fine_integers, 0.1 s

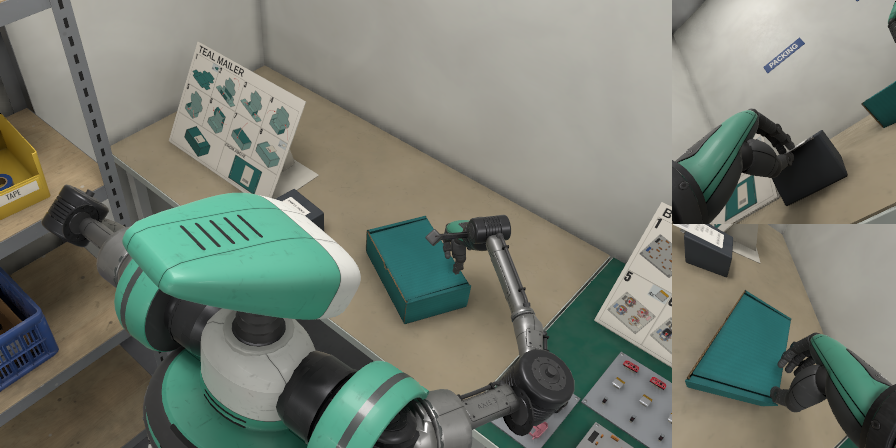R 598 -20 137, -1 0 -100, 67 75 0, 30, tips 15 24 125, 21 69 125, 4 69 126, -12 69 122, -27 72 109. L 465 416 76, 88 -14 -45, -45 8 -89, 0, tips 15 -40 124, 24 -55 126, 7 -56 125, -10 -41 60, -22 -40 54. Base. Camera -379 -485 1269, 56 45 -70, 63 -77 0
59804,-2036,13727,-11149,-29279,23,3015,1489,2405,12460,2117,6922,12523,393,6919,12565,-1241,6948,12154,-2750,7195,10936,46533,41631,7629,-14316,16963,-10332,48,1550,-4032,12403,2398,-5547,12618,661,-5614,12521,-965,-4073,6011,-2152,-4006,5442,0,0,0

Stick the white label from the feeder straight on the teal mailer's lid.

59839,-2000,13701,-11148,-29278,27,2998,1508,2465,12491,2116,6940,12527,395,6964,12481,-1242,6941,12158,-2732,7246,10935,46407,41653,7533,-14346,17004,-10292,18,1553,-4441,12271,2301,-5131,12453,635,-5298,12392,-973,-4099,5993,-2152,-4104,5343,-13,-9,-1
